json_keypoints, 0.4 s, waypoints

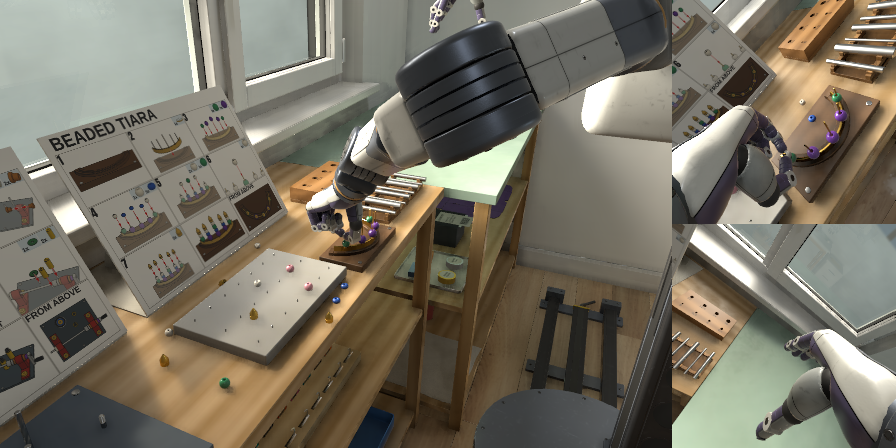R 431 -281 356, 0 0 -100, 100 0 0, 96, tips 15 -12 123, 21 106 124, 4 106 125, -13 107 122, -28 104 102. L 474 233 43, -4 -10 -99, -91 42 0, 0, tips 18 -35 107, 19 -55 108, 7 -44 66, -10 -41 59, -21 -41 53. Base. Camera 113 969 475, 41 -80 -44, -89 -45 -1
{"right": {"points": [431.1, -281.0, 475.7, 373.1, -281.0, 355.7, 489.1, -280.9, 355.7], "thumb": [14.9, -12.0, 123.1], "index": [21.1, 105.7, 124.2], "middle": [3.9, 106.3, 125.3], "ring": [-12.5, 106.7, 121.6], "little": [-28.1, 104.4, 102.2]}, "left": {"points": [479.7, 244.6, 162.0, 465.3, 236.8, 42.7, 483.4, 228.3, 42.8], "thumb": [17.8, -34.6, 106.8], "index": [18.6, -55.4, 107.9], "middle": [6.7, -43.9, 65.7], "ring": [-10.2, -41.4, 58.9], "little": [-21.5, -40.6, 53.1]}, "base": [0.0, 0.0, 0.000]}

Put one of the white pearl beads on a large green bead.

{"right": {"points": [431.2, -281.0, 475.7, 373.1, -281.0, 355.7, 489.1, -280.9, 355.7]}, "left": {"points": [479.6, 244.4, 160.6, 460.9, 238.6, 41.3, 487.8, 225.9, 41.4], "thumb": [17.6, -27.4, 107.0], "index": [17.5, -64.8, 107.2], "middle": [6.7, -43.9, 67.7], "ring": [-10.2, -41.4, 60.9], "little": [-21.5, -40.6, 55.1]}, "base": [0.0, -0.1, 0.000]}
